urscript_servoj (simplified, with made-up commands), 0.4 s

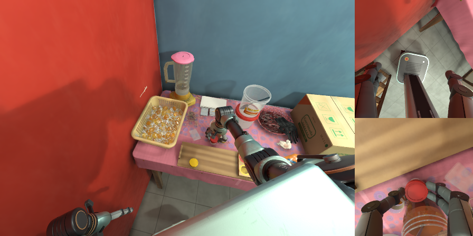R joints 19 20 56 20 -77 -49, 490 -415 46, 0 0 -100, 79 61 1, 41, tips 0 -25 145, 12 32 146, -12 34 146. L joints -29 -5 124 7 -92 98, 273 179 130, 6 -19 -98, 17 -97 19, 126, tips 0 75 145, 12 -74 147, -12 -74 147. Torso joints 857. Base. Camera 123 -29 862, 57 -23 -79, -37 -93 0
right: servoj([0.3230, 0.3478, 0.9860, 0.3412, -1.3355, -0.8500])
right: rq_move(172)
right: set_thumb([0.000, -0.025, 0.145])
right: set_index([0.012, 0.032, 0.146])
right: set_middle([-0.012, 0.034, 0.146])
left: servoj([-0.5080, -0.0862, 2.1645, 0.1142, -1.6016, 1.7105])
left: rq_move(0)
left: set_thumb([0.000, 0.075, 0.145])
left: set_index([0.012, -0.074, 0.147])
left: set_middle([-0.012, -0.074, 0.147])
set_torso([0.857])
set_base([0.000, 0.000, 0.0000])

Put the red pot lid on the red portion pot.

right: servoj([0.3173, 0.3527, 1.0107, 0.3438, -1.3566, -0.8432])
right: rq_move(154)
right: set_thumb([0.000, -0.031, 0.145])
right: set_index([0.012, 0.036, 0.146])
right: set_middle([-0.012, 0.038, 0.146])
left: servoj([-0.5091, -0.0871, 2.1649, 0.1135, -1.6007, 1.7099])
set_base([0.000, 0.000, -0.0001])
